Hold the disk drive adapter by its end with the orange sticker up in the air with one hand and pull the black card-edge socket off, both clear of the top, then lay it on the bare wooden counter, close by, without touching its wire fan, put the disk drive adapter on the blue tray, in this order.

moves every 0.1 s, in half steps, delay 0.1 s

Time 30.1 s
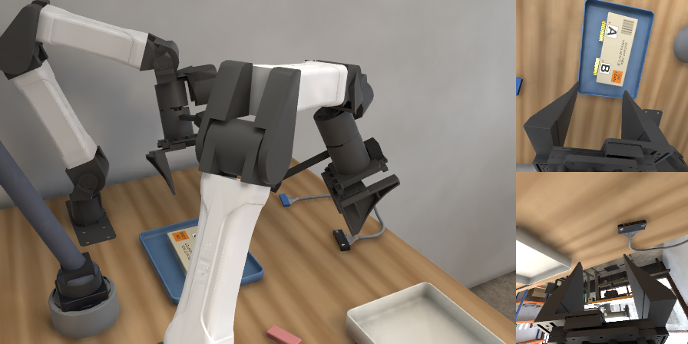C526 R538619449540591508479501598070 L471615473517591463409500458075

hold
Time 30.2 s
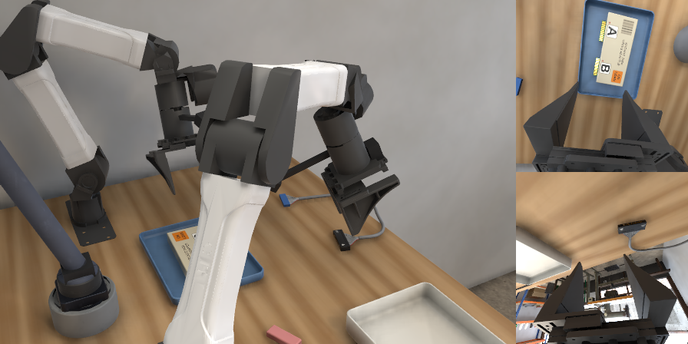C526 R538619449540591508479501598070 L471615473517591463409500458075

hold
hold
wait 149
done
